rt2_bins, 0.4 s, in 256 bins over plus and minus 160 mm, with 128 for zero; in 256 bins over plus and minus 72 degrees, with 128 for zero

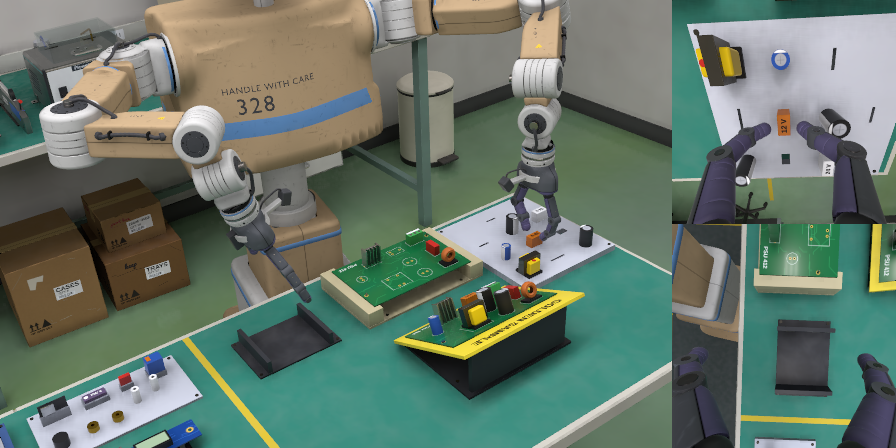R 393 -138 113, -8 33 -94, 98 19 -2, 126, tips 0 -91 135, 0 90 136. L 394 376 48, 0 0 -100, -98 -18 0, 29, tips 0 23 146, 0 -23 147. Base. Camera 1539 -429 898, -81 28 -51, 38 92 -8

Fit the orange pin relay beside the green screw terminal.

0 128 128 128 128 128 128 0 128 128 128 128 128 128 128 128 117 128 128 128 224 128 122 128 128 134 128 128 128 128
